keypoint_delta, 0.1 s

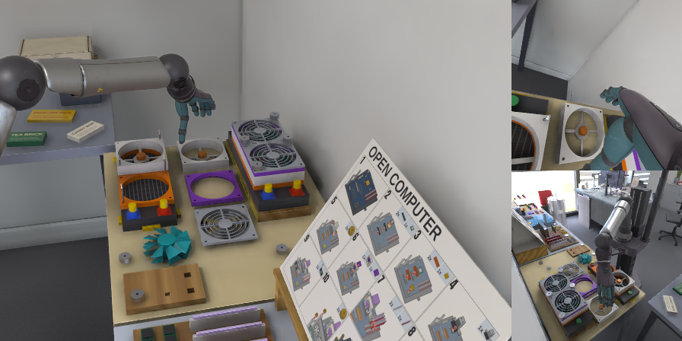R -148 749 1358, 7 100 1, 22 -2 98, 96, tips 15 -24 116, 22 118 117, 4 118 118, -13 119 114, -28 115 94. Base. Camera 848, 1 54 84, 100 -2 0

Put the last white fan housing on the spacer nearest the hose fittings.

R517511508527500501476499506t500500500i500499500m500500500r500501500l500500500 B500500500
